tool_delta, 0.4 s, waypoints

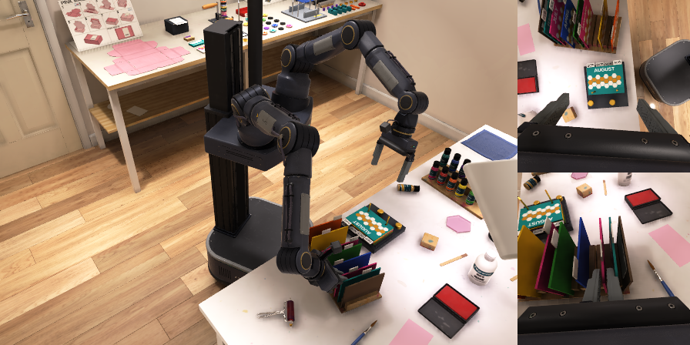R 237 977 706, 66 70 28, 38 0 -92, 10. L 413 829 1011, -22 94 -26, -45 14 88, 110. Base. Camera 1826, 0 64 77, 100 0 0

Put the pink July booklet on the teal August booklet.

R500500500500500500490 L500500500500500500500 B500500500
